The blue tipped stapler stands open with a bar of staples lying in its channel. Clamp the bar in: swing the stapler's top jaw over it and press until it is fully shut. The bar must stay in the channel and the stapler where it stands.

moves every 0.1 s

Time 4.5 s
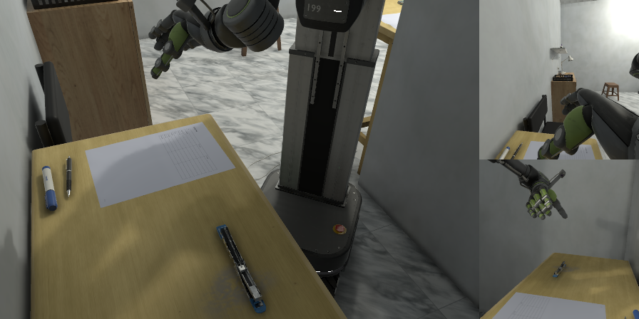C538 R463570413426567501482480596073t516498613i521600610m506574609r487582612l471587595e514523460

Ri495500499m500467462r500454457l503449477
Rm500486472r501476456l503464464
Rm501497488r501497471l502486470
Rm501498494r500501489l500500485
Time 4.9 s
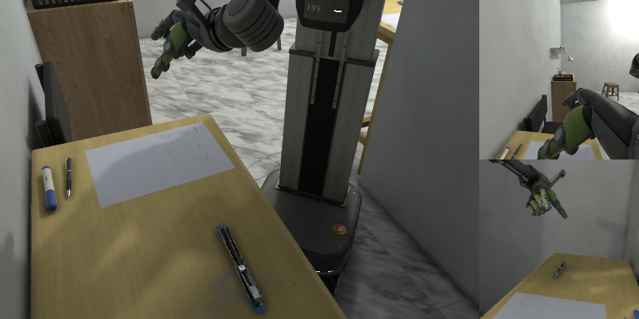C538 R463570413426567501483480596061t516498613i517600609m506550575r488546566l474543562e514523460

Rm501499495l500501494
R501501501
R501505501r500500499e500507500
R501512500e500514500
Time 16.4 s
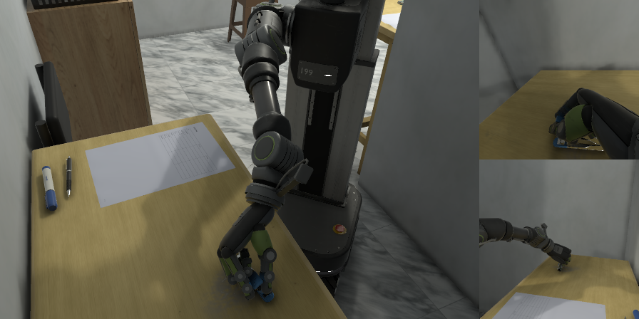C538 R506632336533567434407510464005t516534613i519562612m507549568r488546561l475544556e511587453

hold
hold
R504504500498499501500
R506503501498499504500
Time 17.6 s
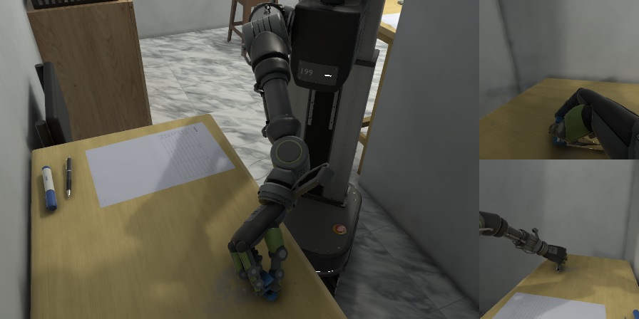C538 R510632338524568431409490459005t516534613i519562612m507549568r488546561l474544556e514580454

hold
hold
hold
R501501501498500502500e499501500
R501501501497501504500e500502500
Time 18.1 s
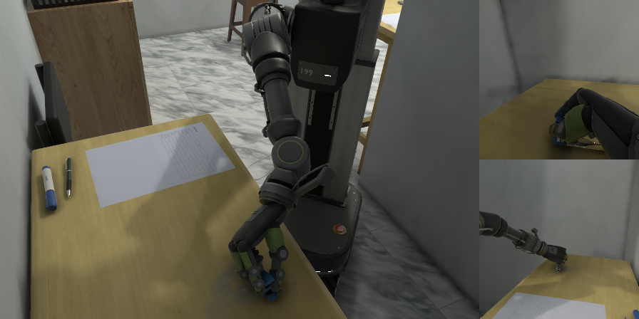C538 R510632338523568430410488459005t516535613i519562612m507549568r488546561l474544556e514581454

R500501501495503506500
R499500499494504507500e503509498
R498500498495504507500
R496500497495504507500
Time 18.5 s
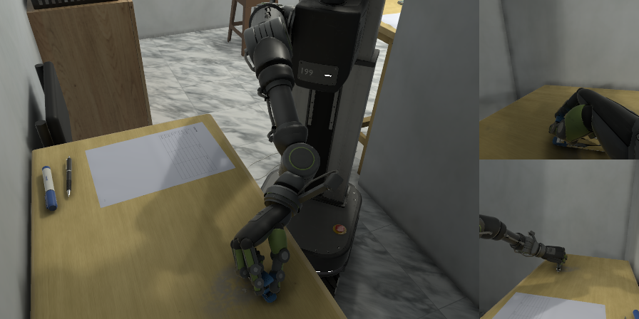C538 R509632337514565425409477464005t517535613i519562612m507549568r488546561l474544556e515583454

R497501498496504506500
R497501498497504504500e502515498
R496500498498504501500
R495500499499503500500
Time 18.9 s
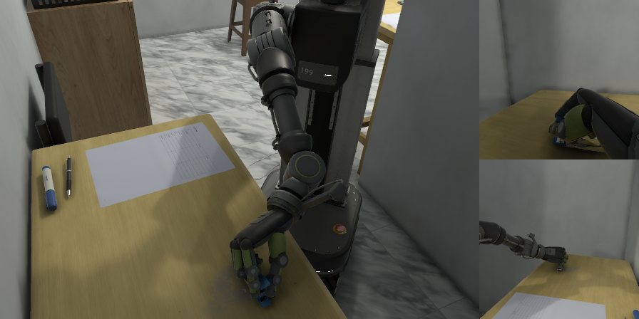C538 R508632336505562422409471470005t517535613i519562612m507549568r488546561l474544556e516589453

R497500499500502500500
hold
hold
hold
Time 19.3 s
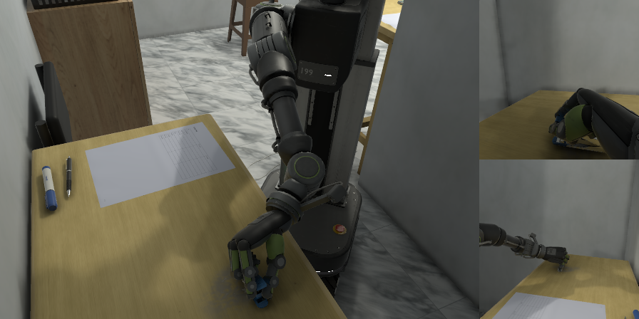C538 R507632336504563422409471472005t517535613i519562612m507549568r488546561l474544556e517590453

Rt500502500
Rt499500500
Rt500499500i500501500
Rt500498500i500502501
Rt500498500i499503501
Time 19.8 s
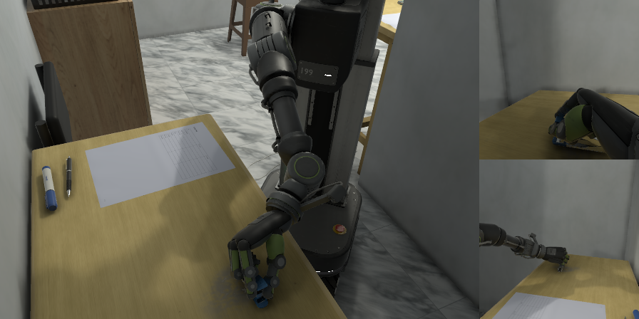C538 R507632336504563422409471472007t517533614i519562612m507549568r488546561l474544556e517590453

Rt500497500i499505501
Rt500492500i498510501m500500501r500500501l500500501
Rt500490500i498512501l500500502
Rt500493500m500501502r500500502
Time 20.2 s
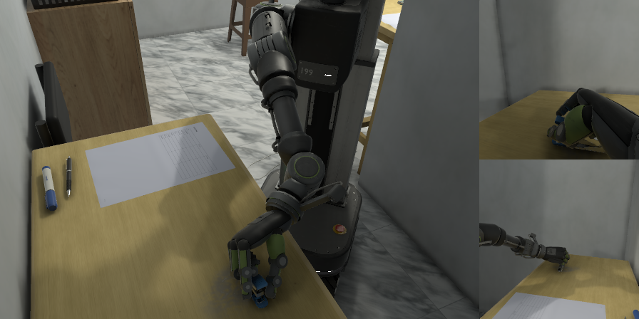C538 R507632336504563422409471472018t516527614i518571613m507549569r488546562l474543556e517590453

Rl500500502
hold
Rl499501502
hold
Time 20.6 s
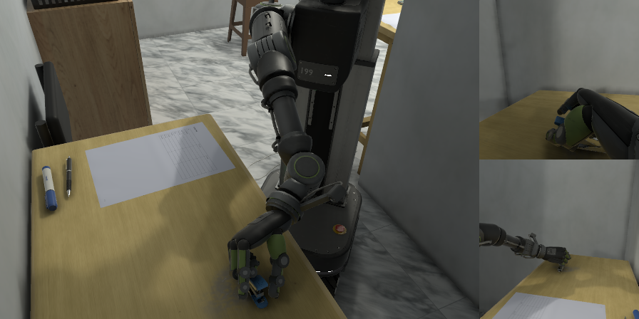C538 R507632336504563422409471472023t516523614i517575613m507550570r488546563l474544558e517590453

hold
hold
R501499501500500499500
R501497501501499497500
R501495502502498495500
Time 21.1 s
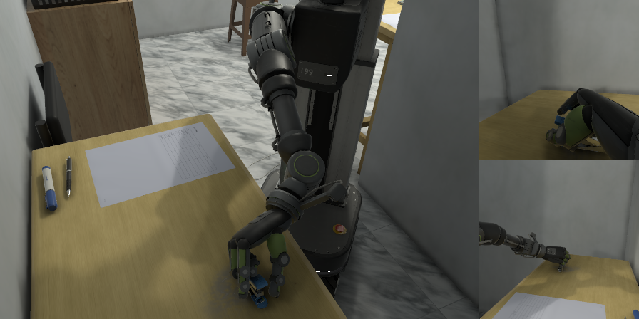C538 R507631336505563423408473471023t516523614i517575613m507550571r488546563l474545559e516589453

R501491503504497493500
R502484504506497490500l500499499
R503482507506496488500
R506487510507495488500
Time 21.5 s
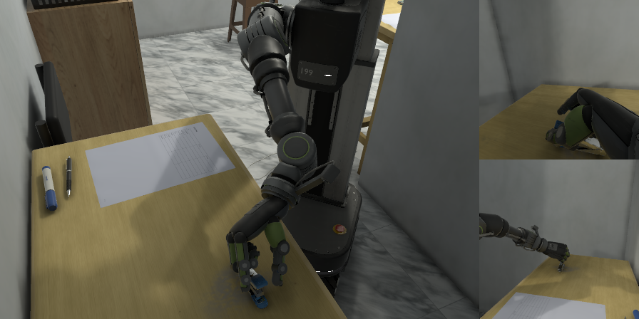C538 R508627338517567428407487466024t516523614i517575613m507550571r488546563l474544559e511581454

R508493512507495489500
R509497513506496490500
R508499512504497492500
R505500509
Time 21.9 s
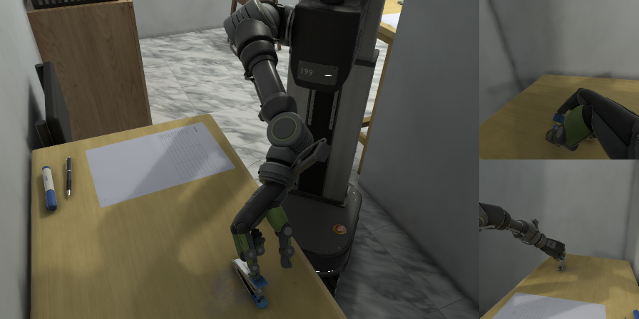C538 R511625343531569435408504460024t516523614i517575613m507550571r488546563l474544558e505574457

R502501505502499498500
hold
R501500501
hold
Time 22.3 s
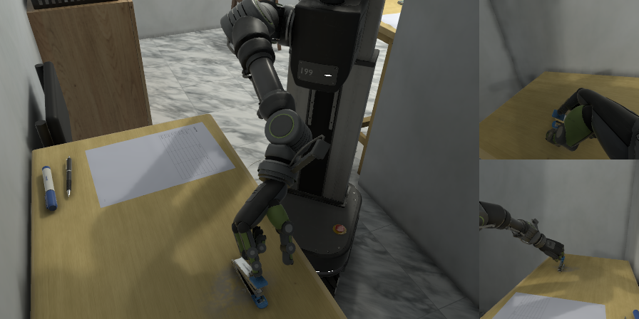C538 R512626344533570437409506459024t516523614i517575613m507550571r488546563l474544558e504574458

hold
hold
hold
R501501499
R501503497
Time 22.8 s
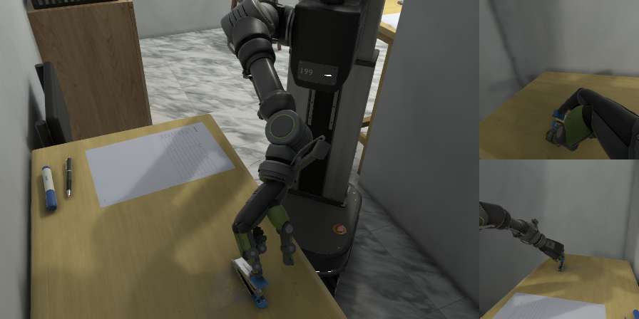C538 R512626344533570437409506459024t516523614i517575613m507550571r488546563l474544558e504574458

R501504497
R502504498
R502504498i500502500
R502505498
